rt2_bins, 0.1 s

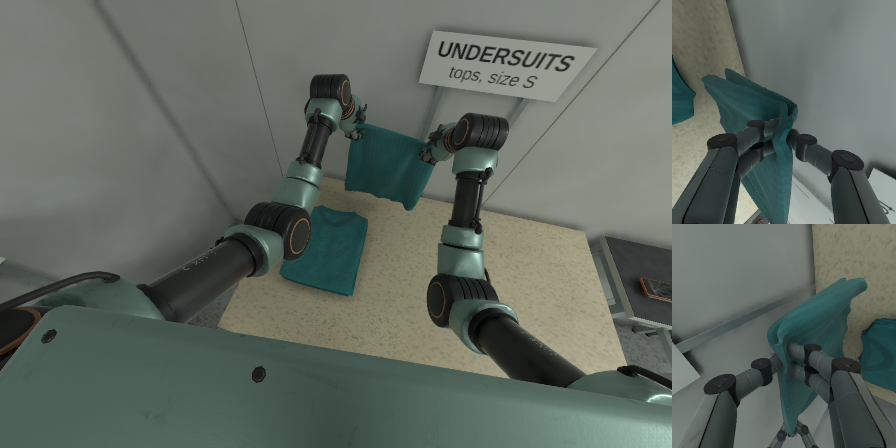R 709 -171 427, 70 12 -70, -71 24 -67, 1, tips 0 -8 142, 12 10 145, -12 10 145. L 772 32 427, 61 -29 -74, 70 -24 67, 1, tips 0 9 143, 12 -9 145, -12 -10 145. Base. Head 9 57. Camera 126 13 878, 53 8 -84, 15 -99 0

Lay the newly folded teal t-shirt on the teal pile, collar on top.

0 128 128 128 128 128 128 255 128 128 128 128 128 128 128 128 128 128 128 128 128 128 128 255 128 128 128 128 129 128 128 128 128 123 133 137 128 128
